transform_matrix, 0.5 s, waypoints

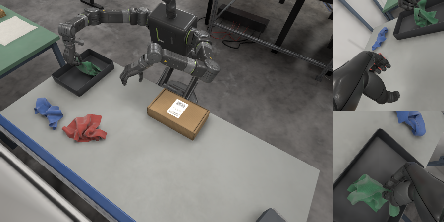R 576 -326 946, -46 0 -89, 89 0 -46, 0, tips 14 35 125, 21 49 125, 5 50 126, -12 47 122, -27 49 110. L 562 82 1028, 4 -6 -100, -60 80 -7, 61, tips 15 -9 124, 21 -85 126, 4 -84 125, -13 -85 122, -28 -87 109. Base. Camera 1172 668 1883, -51 -31 -80, -55 83 3
right matrix: 0.003 0.888 -0.459 0.576 1.000 -0.004 0.000 -0.326 -0.002 -0.459 -0.888 0.946; gripper: 0.000; thumb: 0.014 0.035 0.125; index: 0.021 0.049 0.125; middle: 0.005 0.050 0.126; ring: -0.012 0.047 0.122; little: -0.027 0.049 0.110
left matrix: -0.800 -0.599 0.039 0.562 -0.600 0.798 -0.056 0.082 0.002 -0.069 -0.998 1.028; gripper: 0.061; thumb: 0.015 -0.009 0.124; index: 0.021 -0.085 0.126; middle: 0.004 -0.084 0.125; ring: -0.013 -0.085 0.122; little: -0.028 -0.087 0.109
base: 0.000 0.000 0.000

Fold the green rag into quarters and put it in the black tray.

right matrix: 0.004 0.883 -0.470 0.606 1.000 -0.002 0.004 -0.326 0.002 -0.470 -0.883 0.927; thumb: 0.019 0.070 0.108; index: 0.019 0.030 0.116; middle: 0.005 0.041 0.121; ring: -0.013 0.047 0.122; little: -0.028 0.048 0.110
left matrix: -0.851 -0.524 0.047 0.572 -0.526 0.848 -0.070 0.070 -0.003 -0.084 -0.996 1.032; index: 0.021 -0.085 0.125; ring: -0.013 -0.084 0.122
